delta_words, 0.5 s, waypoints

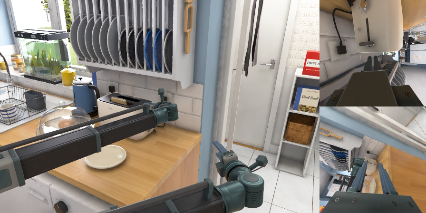R 198 465 731, -11 13 99, 29 95 -9, 34. L -61 482 1179, -45 20 87, -89 0 -46, 6. Camera 1592, 0 39 92, 100 0 0

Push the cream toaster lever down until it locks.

R right 0 tipaway 0 L right 11 down 24 away 3 tipnear 5 cw 4 tipright 3 open 3
